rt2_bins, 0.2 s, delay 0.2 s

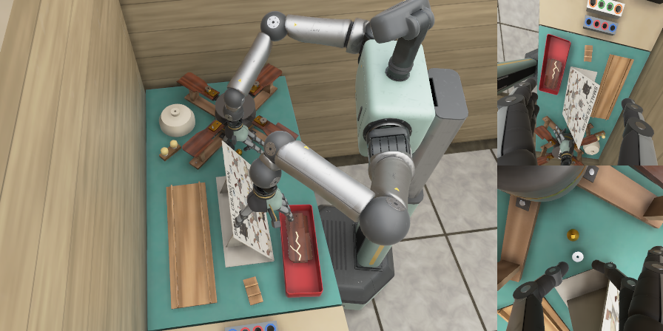R 534 -105 93, -7 -2 -100, -100 7 7, 35, tips 0 -27 144, 23 101 131, 0 26 146, -23 102 129. L 408 384 441, 0 0 -100, 94 35 0, 126, tips 0 76 145, 23 -74 147, 0 -74 147, -23 -74 147. Base. Camera 393 962 1565, 5 -55 -83, -100 -9 0

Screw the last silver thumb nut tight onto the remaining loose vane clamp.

0 128 129 120 128 128 128 183 128 128 128 128 128 128 128 128 128 128 128 128 128 128 128 128 128 128 0 128 128 128 128 128 128 128 128 128 128 128 128 128 128 128
